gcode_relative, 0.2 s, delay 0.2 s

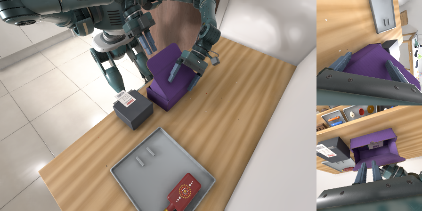R 433 -81 193, 61 7 -79, -11 99 0, 16. L 581 -49 95, 9 -70 -71, -47 -66 59, 100. Base. Camera 836 -390 545, -43 36 -83, 65 76 -1

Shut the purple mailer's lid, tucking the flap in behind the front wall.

T1 G91 G1 X6.5 Y8.2 Z5.8 A-0.5 B1.6 C-0.1 S16.3
